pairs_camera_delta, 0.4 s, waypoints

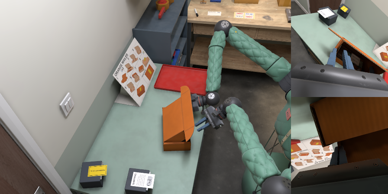R 206 57 1607, -92 23 31, -7 69 -72, 3. L 279 159 1367, -74 56 38, -33 -79 52, 20. Base. Camera 1320, -10 -69 -72

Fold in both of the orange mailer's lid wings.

R: position x=+0 y=+0 z=+1 rotation rx=-0.3 ry=+0.0 rz=+0.0 grip=-3 | L: position x=-9 y=-41 z=-36 rotation rx=+13.4 ry=-5.3 rz=-31.7 grip=-20 | base forward=+0 left=+0 turn_left=+0.0
